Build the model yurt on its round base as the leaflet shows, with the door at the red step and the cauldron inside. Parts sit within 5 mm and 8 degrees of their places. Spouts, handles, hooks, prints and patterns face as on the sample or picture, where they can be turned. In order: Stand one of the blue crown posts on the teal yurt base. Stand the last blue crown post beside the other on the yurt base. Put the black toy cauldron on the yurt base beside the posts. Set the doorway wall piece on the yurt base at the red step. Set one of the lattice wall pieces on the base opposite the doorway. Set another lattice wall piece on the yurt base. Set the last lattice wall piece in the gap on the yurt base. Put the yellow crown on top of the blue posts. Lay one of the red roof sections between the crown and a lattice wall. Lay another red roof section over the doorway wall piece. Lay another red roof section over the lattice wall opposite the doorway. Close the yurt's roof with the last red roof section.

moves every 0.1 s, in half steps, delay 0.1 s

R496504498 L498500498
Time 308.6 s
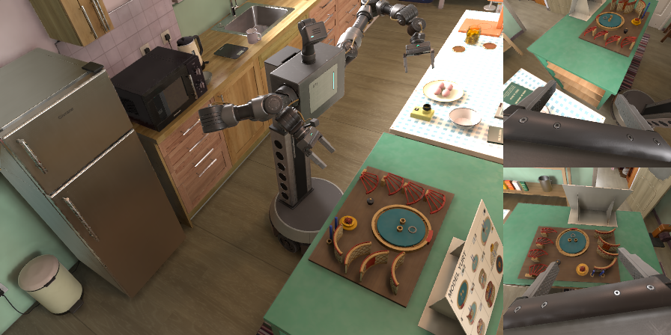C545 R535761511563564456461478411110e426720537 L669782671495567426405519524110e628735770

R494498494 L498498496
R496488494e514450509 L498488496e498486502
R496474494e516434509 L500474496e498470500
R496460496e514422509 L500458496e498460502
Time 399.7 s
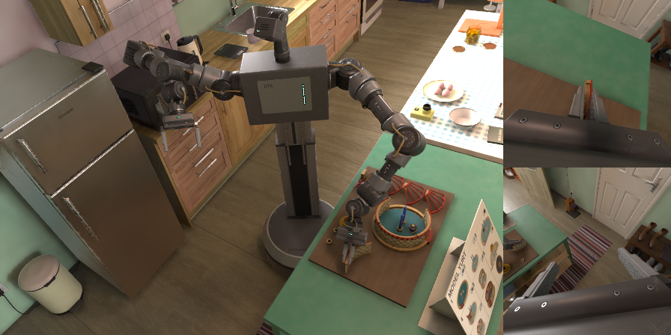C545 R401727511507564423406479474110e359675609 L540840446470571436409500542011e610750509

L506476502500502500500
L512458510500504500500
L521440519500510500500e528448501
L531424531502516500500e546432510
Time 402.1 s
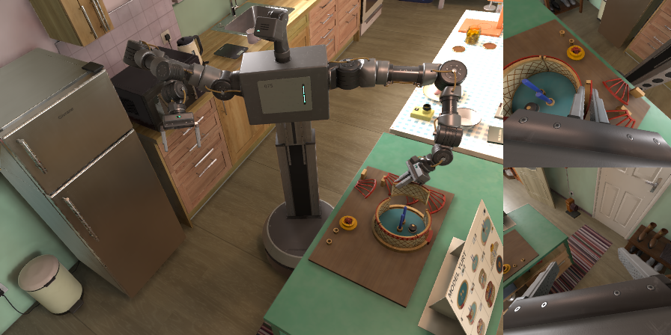C545 R401727511507564423406479474110e359675609 L604819518429570500500500600011e662728567

L504566496
L495544486
L493526484
L495514486
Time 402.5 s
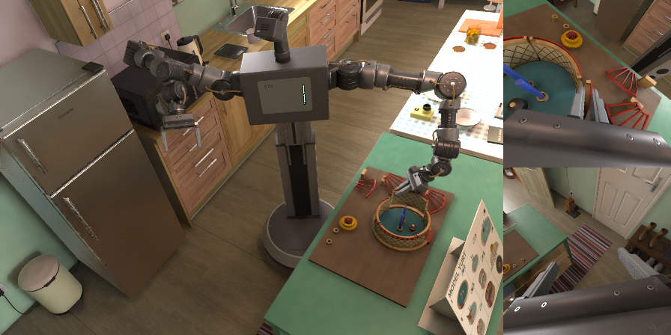C545 R401727511507564423406479474110e359675609 L605832518429571503504500600011e659733559

L500510490
hold
hold
L502504498
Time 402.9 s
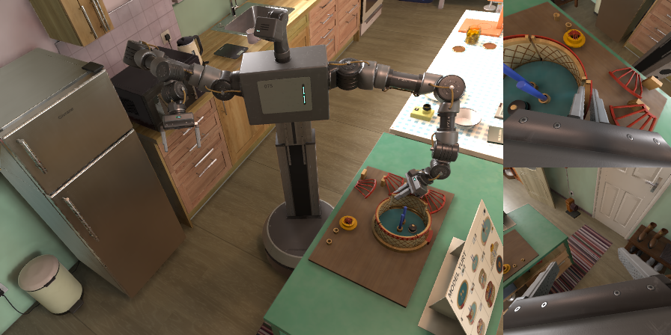C545 R401727511507564423406479474110e359675609 L604833516429571502504500600011e658734557

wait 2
L502506498
L500508494
L498512494
L500514494
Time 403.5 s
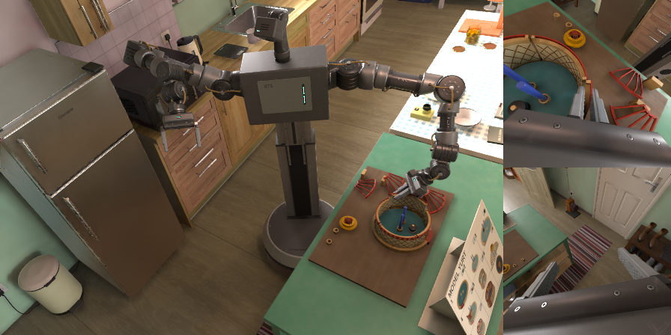C545 R401727511507564423406479474110e359675609 L604834516429571502504500600011e658734556

L502516496
L502516496
L502516498
L502516498
